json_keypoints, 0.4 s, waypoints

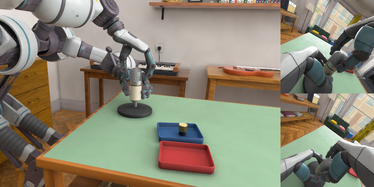R 650 -204 152, 0 1 -100, 100 0 0, 55, tips 22 20 153, 30 96 155, 5 96 155. L 648 -202 80, 16 -88 -44, -99 -17 -1, 39, tips 23 -29 153, 31 -88 155, 7 -89 154. Camera 780 -1011 323, -13 95 -29, 99 15 3
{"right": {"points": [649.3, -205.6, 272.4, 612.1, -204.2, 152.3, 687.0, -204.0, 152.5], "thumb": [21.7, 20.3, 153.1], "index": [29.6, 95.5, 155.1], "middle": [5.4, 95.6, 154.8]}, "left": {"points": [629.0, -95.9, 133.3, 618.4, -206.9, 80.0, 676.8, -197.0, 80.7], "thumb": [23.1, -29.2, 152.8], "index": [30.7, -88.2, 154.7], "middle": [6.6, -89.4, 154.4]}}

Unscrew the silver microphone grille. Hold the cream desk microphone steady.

{"right": {"points": [652.6, -204.9, 271.8, 627.8, -176.5, 151.8, 678.5, -232.1, 151.8], "thumb": [21.7, 20.4, 153.1], "middle": [5.4, 95.4, 154.8]}, "left": {"points": [628.9, -95.4, 127.5, 625.4, -205.1, 74.1, 669.0, -197.5, 74.1], "thumb": [23.4, -65.1, 140.8], "index": [29.2, -61.3, 146.7], "middle": [5.8, -73.8, 150.1]}}
